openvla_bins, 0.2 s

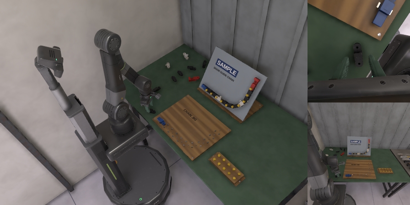R -25 31 1753, 16 64 75, -38 74 -55, 46. Base. Camera 1393, -15 -64 -76

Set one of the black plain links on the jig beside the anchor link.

127 129 131 128 126 126 107 128 128 128
